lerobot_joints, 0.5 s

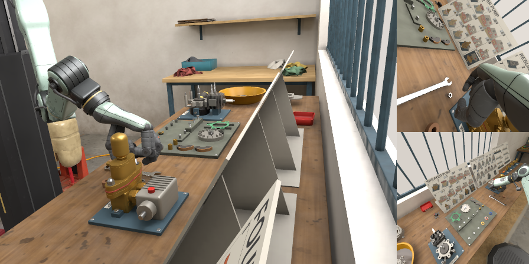R joints 39 13 105 28 -87 -63, 561 -267 49, 13 -23 -96, 91 42 2, 10, tips 22 36 129, 24 77 131, 8 52 89, -14 48 79. Torso joints 640. Base. Camera 936 -872 363, -32 89 -32, 95 31 -7
{"j1.pos": 39.1, "j2.pos": 13.1, "j3.pos": 104.8, "j4.pos": 27.7, "j5.pos": -87.1, "j6.pos": -62.9, "grip.pos": 9, "thumb_x.pos": 22.2, "thumb_y.pos": 35.6, "thumb_z.pos": 128.7, "index_x.pos": 23.9, "index_y.pos": 77.4, "index_z.pos": 130.6, "middle_x.pos": 7.7, "middle_y.pos": 52.3, "middle_z.pos": 89.2, "ring_x.pos": -13.8, "ring_y.pos": 48.1, "ring_z.pos": 79.3, "t1.pos": 639.6, "forward.pos": 0.0, "left.pos": 0.0, "turn_left.pos": 0.0}

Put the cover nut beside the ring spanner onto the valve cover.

{"j1.pos": 39.3, "j2.pos": 12.3, "j3.pos": 103.6, "j4.pos": 27.8, "j5.pos": -85.1, "j6.pos": -64.0, "grip.pos": 9, "thumb_x.pos": 21.6, "thumb_y.pos": 35.0, "thumb_z.pos": 128.6, "index_x.pos": 23.9, "index_y.pos": 77.3, "index_z.pos": 130.5, "middle_x.pos": 7.6, "middle_y.pos": 52.5, "middle_z.pos": 89.1, "ring_x.pos": -13.8, "ring_y.pos": 48.6, "ring_z.pos": 79.0, "t1.pos": 639.6, "forward.pos": 0.0, "left.pos": 0.0, "turn_left.pos": 0.0}
